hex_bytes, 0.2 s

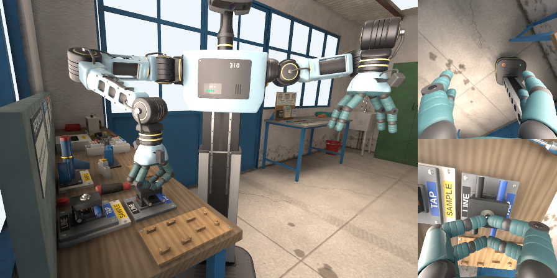R -149 269 529, 0 100 0, 70 0 71, 0, tips 19 -8 109, 19 8 109, -19 6 108, -19 -6 108. L 402 75 536, 0 100 0, -100 0 5, 112, tips 19 66 131, 19 -66 131, -19 -66 131, -19 66 131. Base. Camera 327, 1 22 98, 100 -3 0

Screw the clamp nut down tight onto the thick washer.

8187997FF7FD803DB0FFF80080B7F38007F57F48007EC7EC80080E7F1800800800800800800000800800800800800800800800800800800800800800800
